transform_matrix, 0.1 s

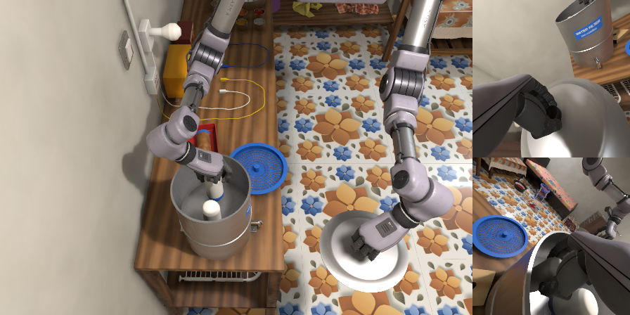R 434 -331 982, 9 3 -100, -19 98 1, 44, tips 15 17 124, 23 75 125, 5 77 125, -12 43 56, -28 40 51. L 600 99 976, 0 0 -100, -46 89 0, 25, tips 16 -26 124, 22 -66 126, 5 -67 125, -12 -59 122, -31 -60 109. Base. Camera 1018 -167 1923, -57 -9 -81, -10 99 -4
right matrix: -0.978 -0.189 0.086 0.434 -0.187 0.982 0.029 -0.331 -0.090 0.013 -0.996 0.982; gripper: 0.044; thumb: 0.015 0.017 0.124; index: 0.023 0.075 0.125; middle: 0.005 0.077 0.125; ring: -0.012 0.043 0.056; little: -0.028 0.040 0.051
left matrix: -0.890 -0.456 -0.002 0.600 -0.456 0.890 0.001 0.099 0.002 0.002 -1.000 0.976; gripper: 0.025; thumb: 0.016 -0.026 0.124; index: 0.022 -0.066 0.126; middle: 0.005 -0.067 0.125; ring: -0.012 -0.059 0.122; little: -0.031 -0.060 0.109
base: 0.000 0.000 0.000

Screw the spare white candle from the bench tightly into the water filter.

right matrix: -0.982 0.167 0.091 0.434 0.168 0.986 -0.003 -0.331 -0.090 0.013 -0.996 0.981; gripper: 0.030; thumb: 0.016 0.035 0.121; index: 0.023 0.068 0.124; middle: 0.005 0.067 0.123; little: -0.027 0.040 0.051
left matrix: -0.890 -0.456 -0.001 0.600 -0.456 0.890 0.001 0.099 0.001 0.002 -1.000 0.977; gripper: 0.010; thumb: 0.018 -0.049 0.117; index: 0.022 -0.055 0.123; middle: 0.004 -0.054 0.120
